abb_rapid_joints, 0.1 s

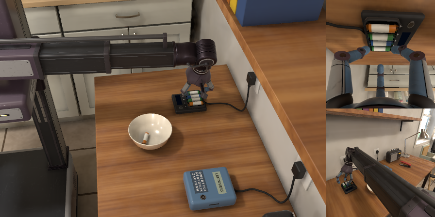R joints -85 187 181 23 -93 -157, 28 801 65, -40 -2 -92, -43 -88 20, 56, tips 0 -36 146, 31 18 146, -31 18 146. Torso joints 571. Camera 1065 525 976, -71 11 -69, 15 99 0
MoveAbsJ [-84.6,187.1,181.4,23.2,-93.1,-156.9], vmax, fine, tool0;
g_MoveTo 56.2;
Set_thumb [0.0,-36.5,146.3];
Set_index [31.3,17.9,146.2];
Set_middle [-31.1,17.7,146.3];
Set_torso [571.0];

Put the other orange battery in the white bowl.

Set_thumb [0.0,-36.2,146.3];
Set_index [31.1,17.9,146.2];
Set_middle [-31.5,17.8,146.4];
Set_torso [582.6];
